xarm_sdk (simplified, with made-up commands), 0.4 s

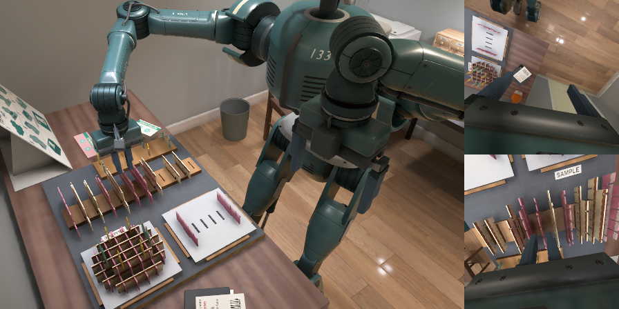R 477 -248 119, 0 0 -100, 99 -16 0, 19. L 395 284 382, 0 0 -100, 0 100 0, 110. Base. Camera 778 477 771, -53 -56 -64, -73 69 0
right.set_servo_cartesian([476.5, -247.9, 119.5, 179.9, 0.0, 80.8])
right.set_gripper_position(144)
left.set_servo_cartesian([395.1, 283.6, 382.4, -179.9, 0.0, -179.9])
left.set_gripper_position(850)
base.move(0.0, 0.0, 0.0)

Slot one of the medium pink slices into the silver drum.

right.set_servo_cartesian([477.0, -249.5, 86.6, 179.9, 0.1, 80.7])
left.set_servo_cartesian([395.0, 283.6, 382.5, -180.0, 0.0, -179.9])
base.move(-0.1, -0.1, 0.0)
